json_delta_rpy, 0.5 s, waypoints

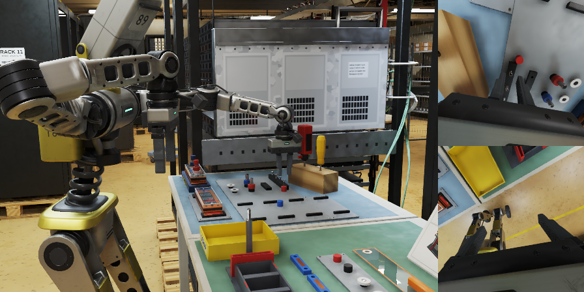R 273 -297 230, 0 0 -100, 0 -100 0, 110. L 585 299 62, 0 0 -100, -97 -25 0, 24. Base. Camera 450 -1207 424, -6 98 -17, 100 6 -2

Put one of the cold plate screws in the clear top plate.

{"right": {"position": {"x": 0.0, "y": 0.1, "z": 0.0}}, "left": {"position": {"x": 0.6, "y": 0.1, "z": -23.4}, "rotation": {"roll": 0.1, "pitch": 0.0, "yaw": -0.1}}}
